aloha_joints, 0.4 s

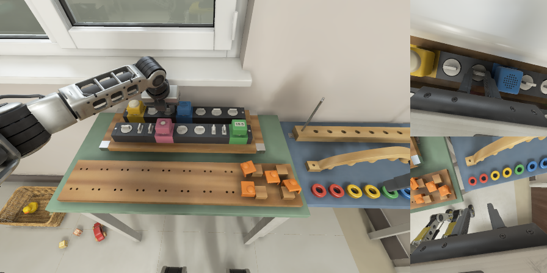R joints 88 109 -92 138 -98 78 -151, 265 -391 206, 18 0 -98, 0 -100 1, 40. L joints 64 26 -73 73 51 -72 47, 592 152 97, 37 0 -93, 1 -100 0, 25. Torso joints 454. Base. Head 2 52. Camera 111 2 541, 62 2 -78, 3 -100 0
[1.113, 0.461, -1.280, 1.275, 0.894, -1.260, 0.819, 0.22, 1.533, 1.909, -1.614, 2.406, -1.709, 1.359, -2.636, 0.36, 0.454, 0.000, 0.000, 0.000, 0.027, 0.900]

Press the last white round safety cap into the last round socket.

[1.123, 0.464, -1.270, 1.284, 0.913, -1.289, 0.812, 0.00, 1.536, 1.910, -1.608, 2.406, -1.704, 1.365, -2.638, 0.36, 0.453, 0.000, 0.000, 0.000, 0.028, 0.900]
